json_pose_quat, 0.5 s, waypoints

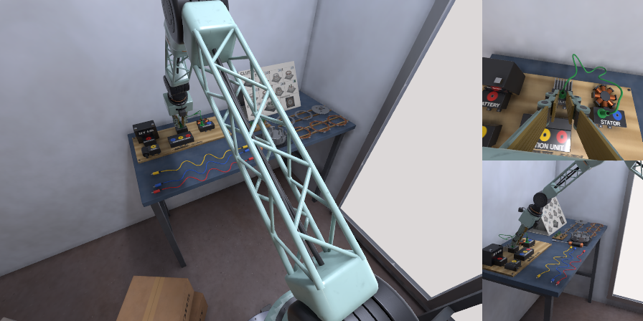R 1123 13 80, 49 -1 -87, 0 -100 2, 20. Base. Camera 54 172 744, 65 -33 -68, -45 -89 0
{"arm": {"position": [1.123, 0.013, 0.080], "rotation": [0.008, 0.967, 0.003, 0.255], "gripper": 0.020}, "base": [0.000, 0.000, 0.000]}

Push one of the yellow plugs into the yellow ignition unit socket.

{"arm": {"position": [1.090, 0.004, 0.129], "rotation": [0.048, 0.976, 0.064, 0.203]}}
